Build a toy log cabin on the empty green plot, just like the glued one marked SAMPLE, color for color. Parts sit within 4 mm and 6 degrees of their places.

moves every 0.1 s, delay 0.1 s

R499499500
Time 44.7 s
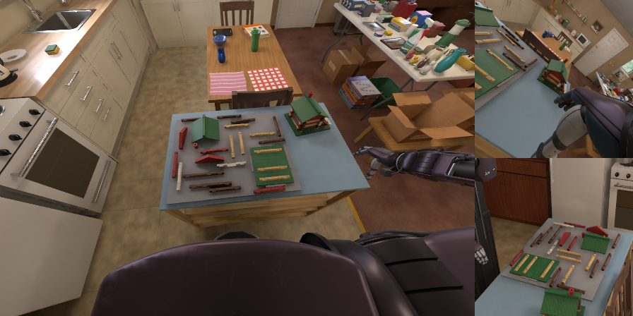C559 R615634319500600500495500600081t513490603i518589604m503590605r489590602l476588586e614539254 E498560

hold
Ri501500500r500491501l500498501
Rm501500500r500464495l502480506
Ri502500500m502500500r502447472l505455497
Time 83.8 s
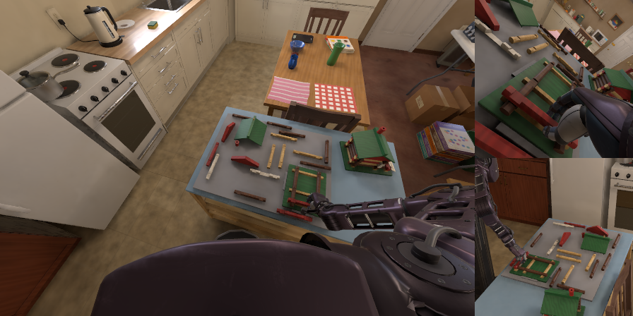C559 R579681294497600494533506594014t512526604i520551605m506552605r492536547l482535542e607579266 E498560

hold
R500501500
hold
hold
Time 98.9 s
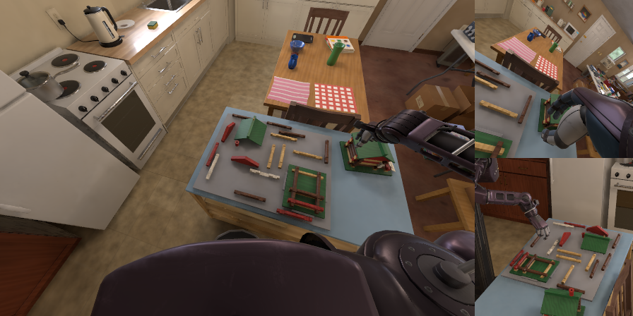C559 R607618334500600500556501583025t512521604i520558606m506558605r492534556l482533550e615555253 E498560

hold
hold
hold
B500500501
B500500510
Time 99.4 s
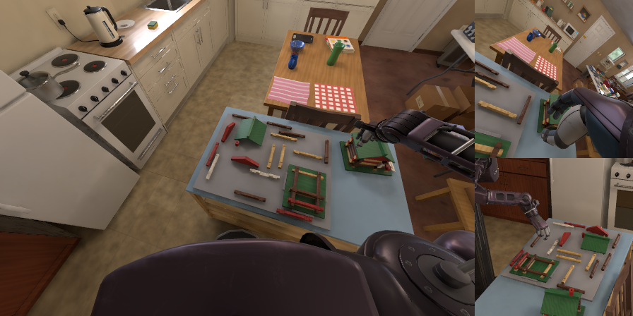C559 R608618335500600500556500583025t512521604i520558606m506558605r492534556l482533550e615555253 E498560

B501500525
B501501542
B501501555
B502501564
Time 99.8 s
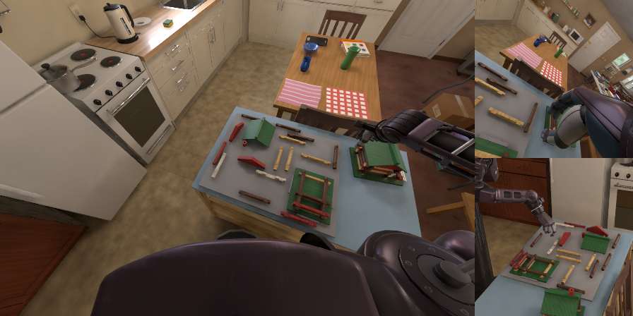C559 R608618335500600500556500583025t512521604i520558606m506558605r492534556l482533550e615555250 E498560

B502501567
B502501564
B501500555
B501500542
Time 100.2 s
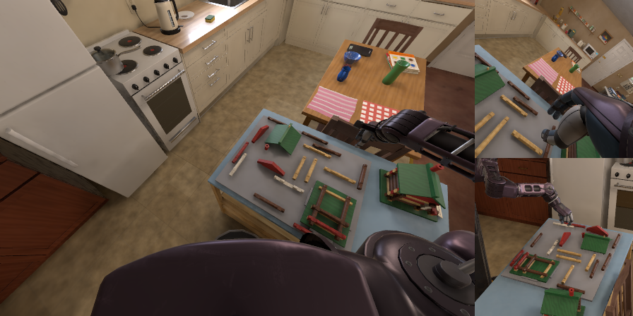C559 R608618334500600500556500583025t512521604i520558606m506558605r492534556l482533550e616555250 E498560

B501500526
hold
hold
hold
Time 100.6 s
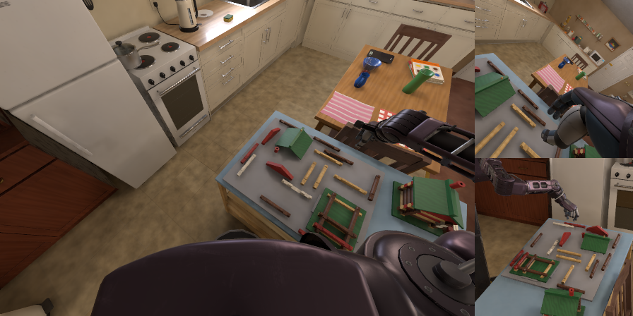C559 R608618334500600500556500583025t512521604i520558606m506558605r492534556l482533550e615555252 E498560

hold
hold
hold
R499500500
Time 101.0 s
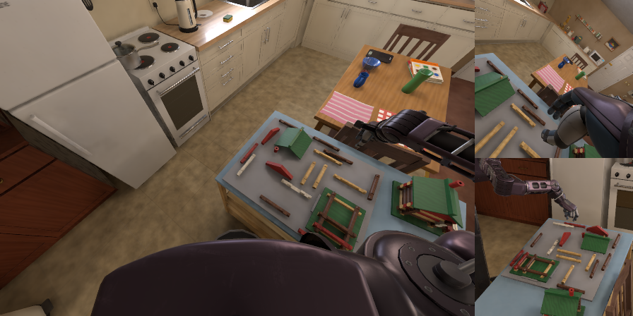C559 R608618335500600500556500583025t512521604i520558606m506558605r492534556l482533550e615555253 E498560

R499503500e500503500
R499508500e500508500
R499513500e500514500
R499518500e500519499
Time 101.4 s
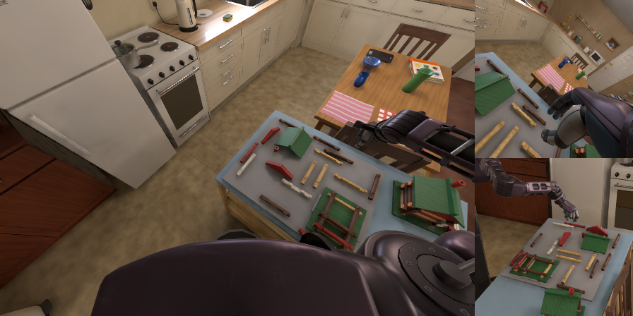C559 R608618335500600500556500583025t512521604i520558606m506558605r492534556l482533550e615554253 E498560

R499522500e500522499
R498526499e500523500
R498526500e500523501
R498524500e500522500
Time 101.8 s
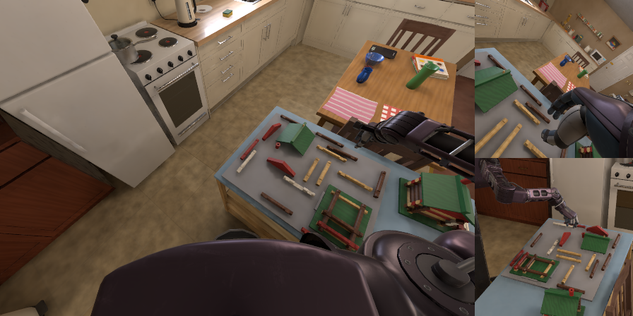C559 R608619334500600500556500583025t512521604i520558606m506558605r492534556l482533550e615554253 E498560

R499521500e500521500
R499519499e500520499
R499520499e500521499
R499521500e500522500
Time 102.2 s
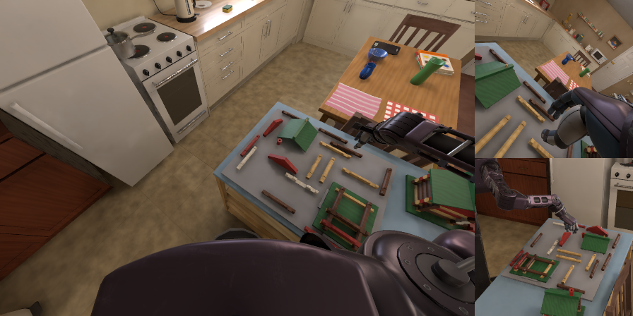C559 R608620334500600500556500583025t512521604i520558606m506558605r492534556l482533550e615555253 E498560

R499521500e500522500
R499521500e500522500
R499520500e500521499
R499521500e500521500
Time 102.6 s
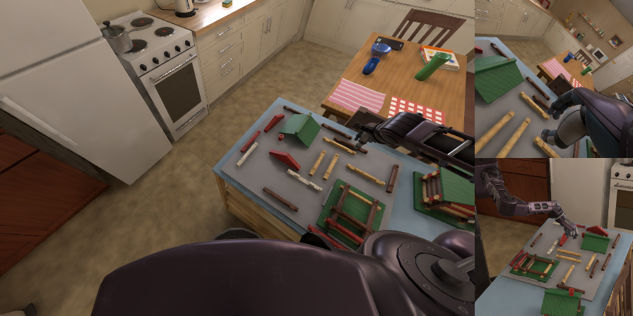C559 R608620334500600500556500583025t512521604i520558606m506558605r492534556l482533550e615554253 E498560

R499521500e500521500
R499520500e500521499
R499520500e500521499
R499521499e500521499
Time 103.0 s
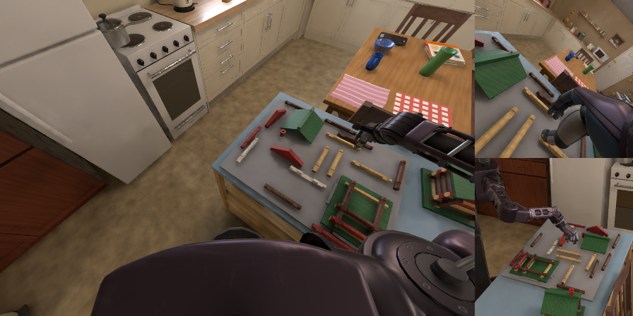C559 R608620335500600500556500583025t512521604i520558606m506558605r492534556l482533550e615554253 E498560

R499521499e500521500
R499520500e500521500
R499520500e500521500
R499521500e500521500
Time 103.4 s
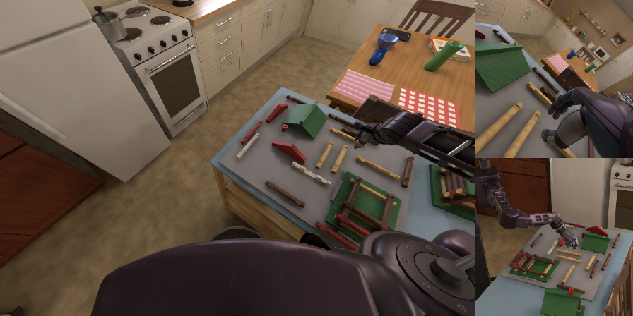C559 R608620335500600500556500583025t512521604i520558606m506558605r492534556l482533550e615555253 E498560

R499520499e500520499
R499519500e500520500
R499518500e500520500
R499517500e500520499
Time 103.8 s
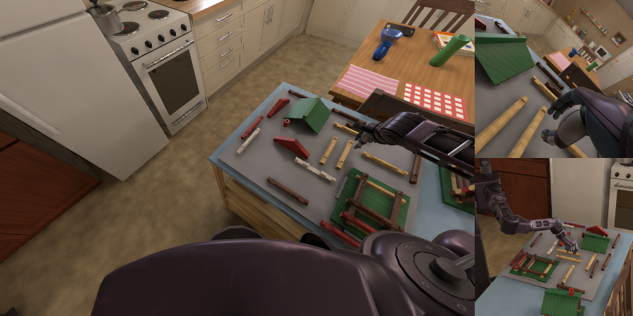C559 R608620335500600500556500583025t512521604i520558606m506558605r492534556l482533550e615555253 E498560

R499512500e500518498
R499507500e500511499
hold
hold
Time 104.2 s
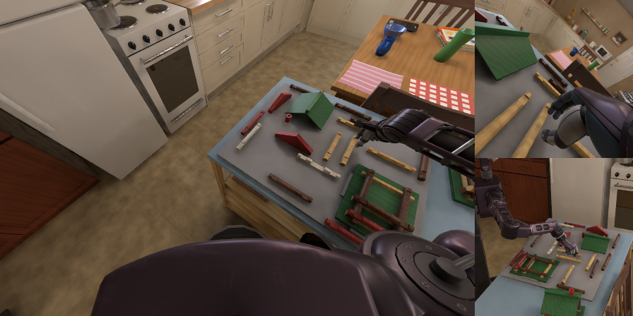C559 R608618335500600500556500583025t512521604i520558606m506558605r492534556l482533550e615555253 E498560

hold
hold
E495499
E474493
E442485
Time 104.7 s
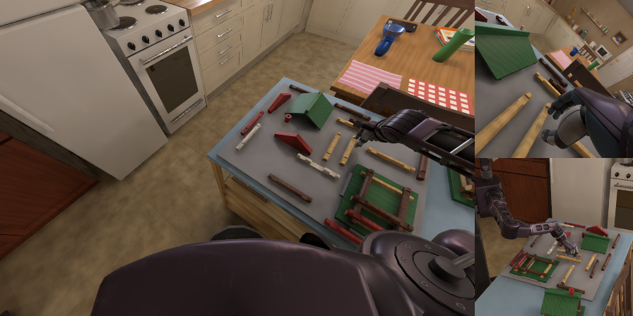C559 R607618336500600500555500583025t512521604i520558606m506558605r492534556l482533550e615555254 E497560

E408477
E385471
E379469
E391472
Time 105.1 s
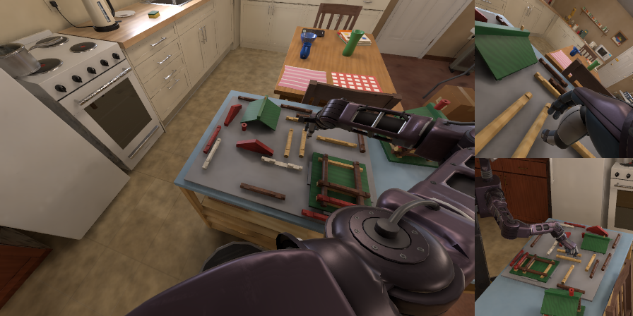C554 R561620367500600500521500598025t512521604i520558606m506558605r492534556l482533550e599557294 E475554

E419480
hold
hold
hold
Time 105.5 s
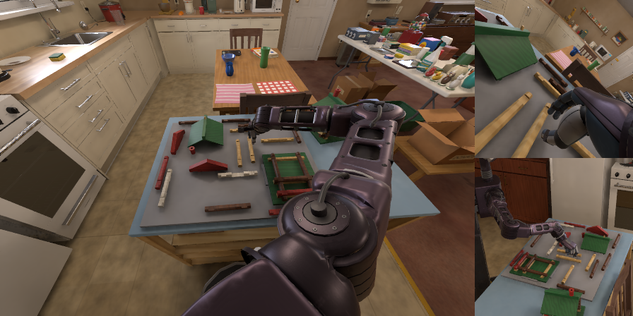C549 R513621379500600500487500599025t512521604i520558606m506558605r492534556l482533550e573559322 E456549

hold
hold
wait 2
R500500507
R501500517
